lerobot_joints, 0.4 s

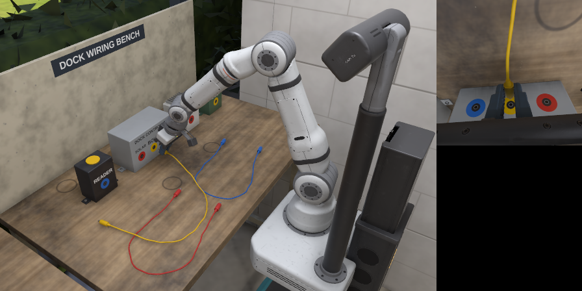R joints -11 18 117 -11 20 18, 598 88 939, 43 1 -90, -4 100 0, 13. Torso joints 437. Camera -219 873 1761, 48 -65 -58, -81 -59 -1
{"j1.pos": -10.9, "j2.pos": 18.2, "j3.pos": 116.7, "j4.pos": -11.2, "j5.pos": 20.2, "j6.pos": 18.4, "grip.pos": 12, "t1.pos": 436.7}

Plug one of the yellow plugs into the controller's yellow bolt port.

{"j1.pos": -10.7, "j2.pos": 18.7, "j3.pos": 116.0, "j4.pos": -10.4, "j5.pos": 20.2, "j6.pos": 17.5, "grip.pos": 0, "t1.pos": 436.7}
